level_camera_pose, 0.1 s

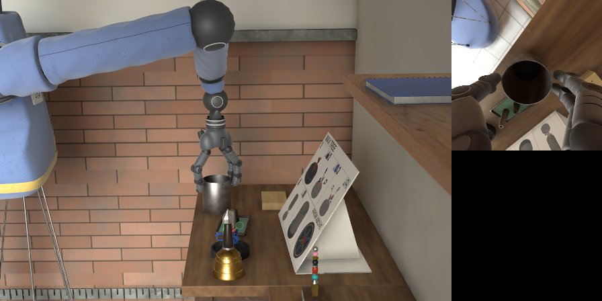R -39 627 2005, -1 100 0, 81 1 59, 102, tips 0 -63 177, 15 62 178, -15 62 179. Base. Camera 721, 0 25 97, 100 1 0
R490657751499600500581501559102t500500500i500500500m500500500 B500500500

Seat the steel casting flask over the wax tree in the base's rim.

R490657751499600500581501559090t500508500i500495500m500496500
